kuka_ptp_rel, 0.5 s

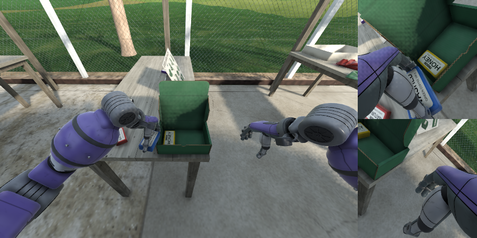R joints 39 63 -9 130 55 -80 28, 437 -272 911, -7 -1 -100, 97 21 -7, 68, tips 15 6 125, 21 89 125, 4 88 125, -12 89 121. L joints 67 34 -39 120 39 -98 36, 481 110 896, -14 4 -99, -95 27 15, 96, tips 15 13 123, 21 -105 124, 4 -100 125, -13 -99 121. Torso joints 405. Base. Head 0 43. Camera 178 1 1290, 73 0 -68, 0 -100 0

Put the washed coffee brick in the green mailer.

R: PTP_REL {A1 0.11, A2 -0.07, A3 -0.13, A4 0.09, A5 -0.11, A6 -0.13, A7 0.10}
R: GRIP(68.3)
L: PTP_REL {A1 5.16, A2 -15.34, A3 -9.99, A4 -7.73, A5 -12.82, A6 -3.77, A7 11.96}
L: GRIP(85.6)
